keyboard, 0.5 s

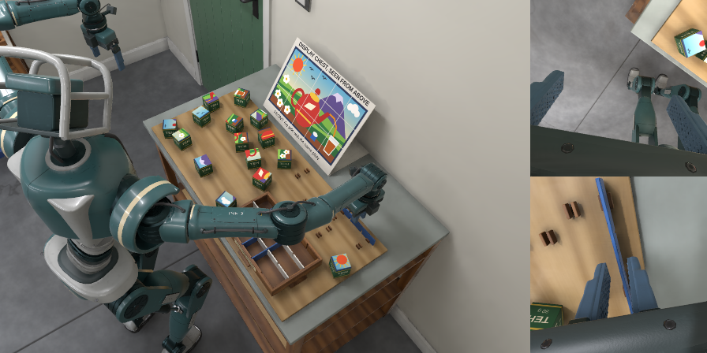R 290 1139 675, 0 100 0, 83 0 55, 20. L -519 907 1140, 0 100 0, 81 0 -59, 110. Base. Camera 2011, 0 81 59, 100 0 0

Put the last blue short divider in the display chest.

R> d2 f34
